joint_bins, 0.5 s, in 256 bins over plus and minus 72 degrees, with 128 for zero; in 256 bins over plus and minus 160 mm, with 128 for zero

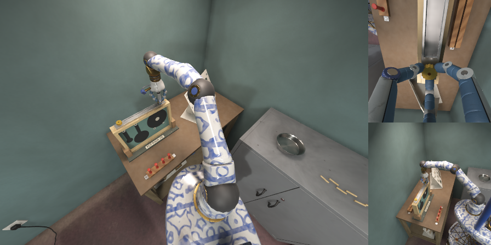R joints 6 53 50 55 -38 86 29, 631 150 313, 0 0 -100, 100 5 0, 23, tips 0 -20 146, 17 9 146, -17 10 146. Torso joints 576. Base. Camera 15 134 834, 61 -14 -78, -22 -97 0

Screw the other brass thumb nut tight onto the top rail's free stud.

123 123 112 129 141 123 225 15 128 128 128 128 128 128 128 128 128 129 128 128 128
